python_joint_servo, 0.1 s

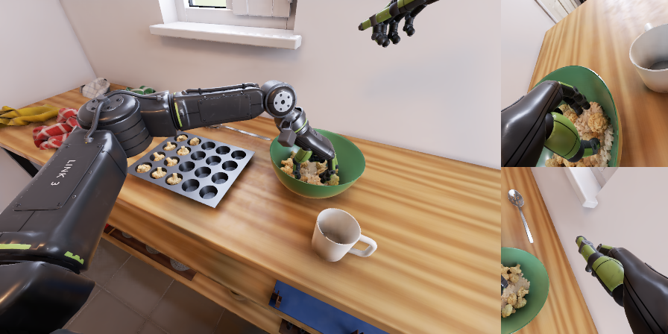R joints 121 18 -88 41 103 -83 -2, 622 -137 334, 0 -1 -100, 87 49 -1, 0, tips 64 96 80, 23 81 105, 5 84 111, -13 78 105, -32 69 91. L joints 97 22 -92 83 110 -57 -23, 506 -31 68, 0 0 -100, -18 98 0, 47, tips 15 -16 124, 24 -78 125, 6 -78 125, -10 -40 66, -21 -39 60. Torso joints 283. Base. Head 15 42. Camera 104 21 438, 72 19 -67, 26 -97 0
right.servo_j([2.118, 0.310, -1.532, 0.713, 1.804, -1.453, -0.043])
right.gripper.move(0.000)
right.move_thumb(0.064, 0.096, 0.080)
right.move_index(0.023, 0.081, 0.105)
right.move_middle(0.005, 0.084, 0.111)
right.move_ring(-0.013, 0.078, 0.105)
right.move_little(-0.032, 0.069, 0.091)
left.servo_j([1.689, 0.384, -1.605, 1.446, 1.912, -0.991, -0.396])
left.gripper.move(0.047)
left.move_thumb(0.015, -0.016, 0.124)
left.move_index(0.024, -0.078, 0.125)
left.move_middle(0.006, -0.078, 0.125)
left.move_ring(-0.010, -0.040, 0.066)
left.move_little(-0.021, -0.039, 0.060)
torso.move(0.283)
base.move(0.000, 0.000, 0.000)
head.move(0.261, 0.734)

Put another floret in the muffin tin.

right.move_thumb(0.064, 0.095, 0.079)
right.move_ring(-0.013, 0.079, 0.105)
left.servo_j([1.689, 0.384, -1.605, 1.445, 1.914, -0.992, -0.395])
left.move_little(-0.021, -0.039, 0.059)
head.move(0.259, 0.734)
